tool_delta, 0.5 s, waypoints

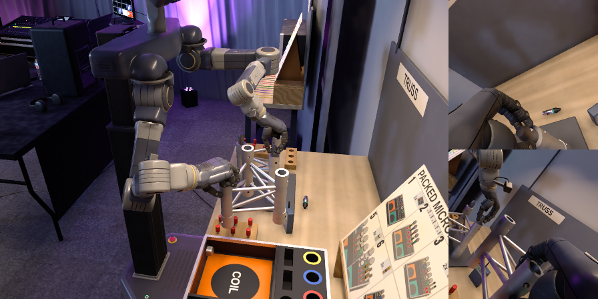R -3 559 789, 41 86 30, 70 -50 50, 30, tips 16 22 124, 24 68 125, 6 65 125, -10 43 56, -22 42 51. L 164 625 1103, 1 100 -2, -100 1 -9, 15, tips 15 -30 125, 24 -59 126, 5 -60 125, -10 -43 56, -22 -41 51. Base. Camera 861, -1 49 87, 100 2 0

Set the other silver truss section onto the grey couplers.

R506521495498504493485t502530490i498489498m500488494r500500500l500500500 L500500493500500500523t500511500i500485500m500486500r500503503l500501504
